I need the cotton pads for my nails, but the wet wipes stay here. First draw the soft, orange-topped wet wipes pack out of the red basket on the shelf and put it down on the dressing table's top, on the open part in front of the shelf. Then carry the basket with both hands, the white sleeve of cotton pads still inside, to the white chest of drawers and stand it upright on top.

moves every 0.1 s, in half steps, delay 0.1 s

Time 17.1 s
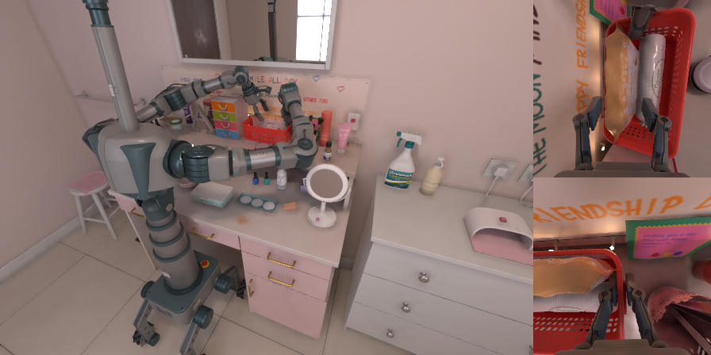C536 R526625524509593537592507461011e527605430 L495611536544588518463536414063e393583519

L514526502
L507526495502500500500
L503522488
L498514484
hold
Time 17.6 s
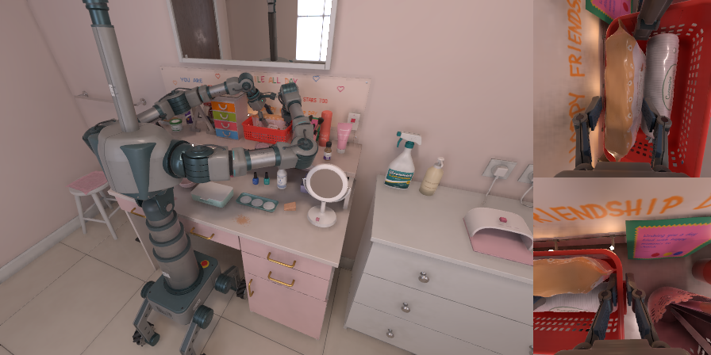C536 R526625524509593537592507461011e526605430 L499618537544588519464537415063e396586516

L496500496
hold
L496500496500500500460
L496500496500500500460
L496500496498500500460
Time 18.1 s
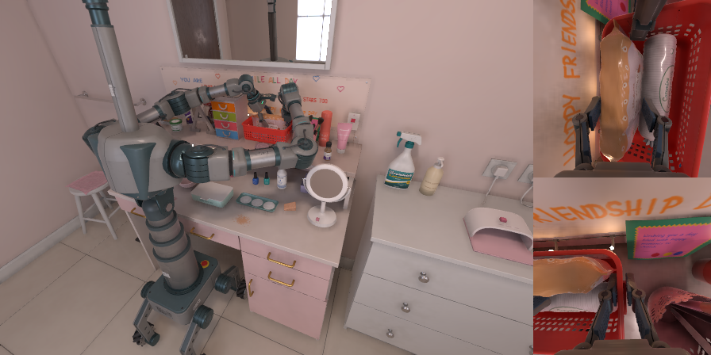C536 R526625524509593537592507461011e527605430 L499619536545587520464538415064e396587517

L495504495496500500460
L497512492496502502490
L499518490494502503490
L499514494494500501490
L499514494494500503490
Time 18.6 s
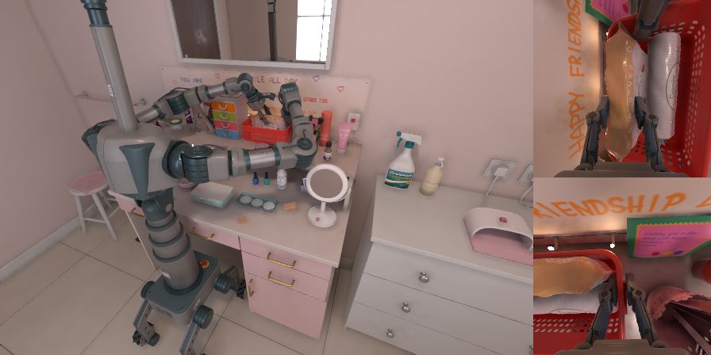C536 R526625523508593536592507462012e526605430 L499617537545586521464540415038e396586517

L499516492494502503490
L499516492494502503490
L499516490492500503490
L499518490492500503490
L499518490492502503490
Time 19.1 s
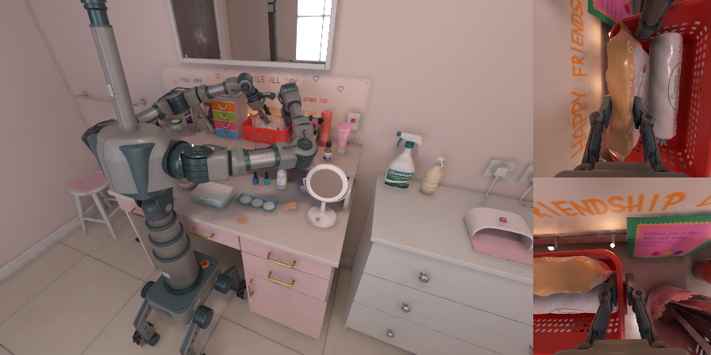C536 R526625523508593537592507462012e527605430 L499616537546586522465540415031e396586517

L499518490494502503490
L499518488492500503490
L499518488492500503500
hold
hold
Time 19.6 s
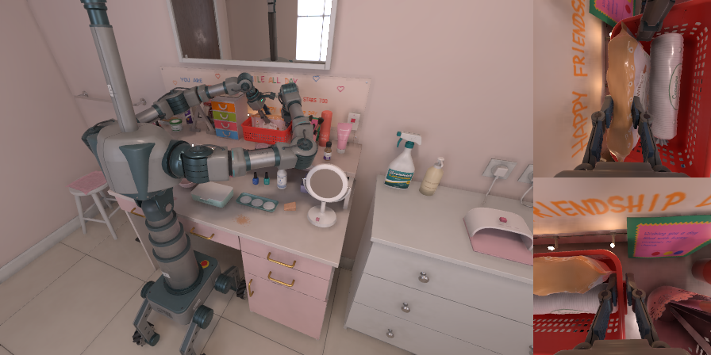C536 R526625523508593537592507462012e527605430 L499616537546586522465540415027e396586517

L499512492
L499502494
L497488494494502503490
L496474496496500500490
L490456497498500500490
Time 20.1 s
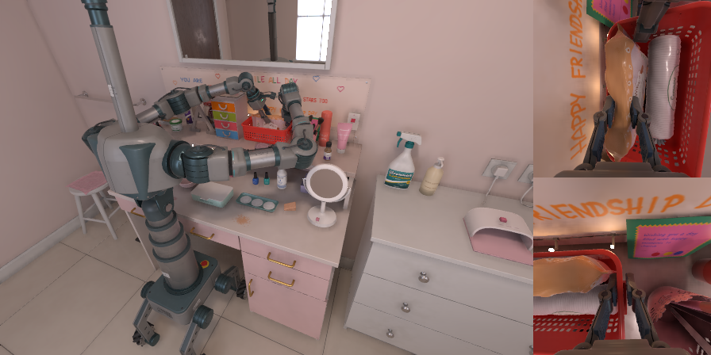C536 R526625524508593537592507461012e526605431 L500616537545587520464538415022e397585516

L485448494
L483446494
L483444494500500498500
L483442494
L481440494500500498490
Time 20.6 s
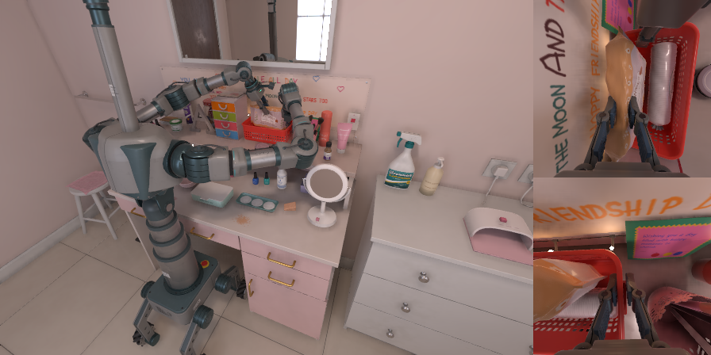C536 R526625524509593537592507461011e527605430 L498604536544588519463537415017e396579514

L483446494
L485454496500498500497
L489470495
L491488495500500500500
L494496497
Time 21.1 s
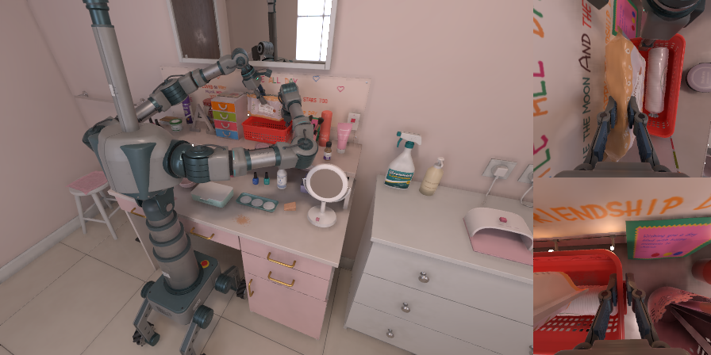C536 R526625524509593537592507461011e526605430 L495592536544588519464537414016e396572511

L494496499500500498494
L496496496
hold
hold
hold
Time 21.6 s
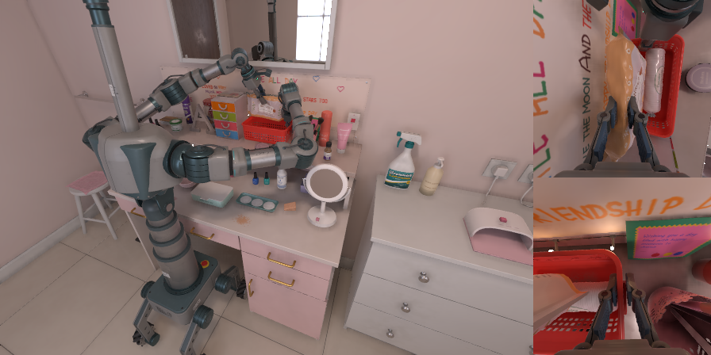C536 R526625524509593537592507461011e526605430 L495593536545587519464537414015e396572511

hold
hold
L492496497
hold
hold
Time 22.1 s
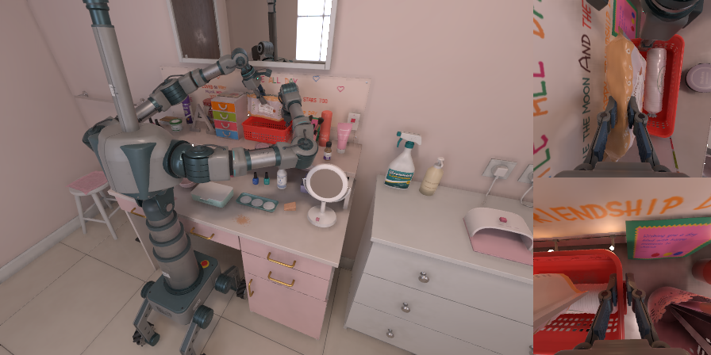C536 R526625524509593537592507461011e526605430 L495593536545587519464537414015e395572512

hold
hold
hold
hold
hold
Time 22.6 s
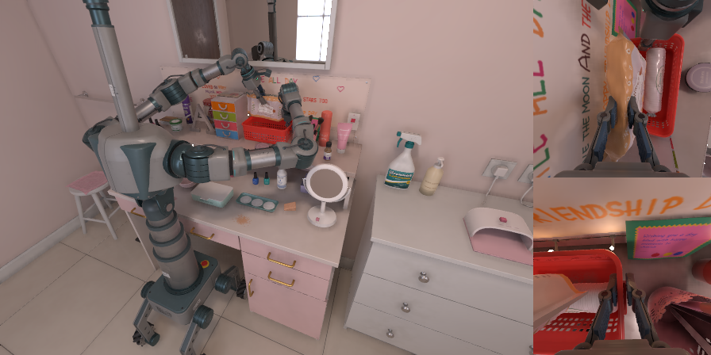C536 R526625524509593537592507461011e526605430 L495593536545587519464537414015e395573512

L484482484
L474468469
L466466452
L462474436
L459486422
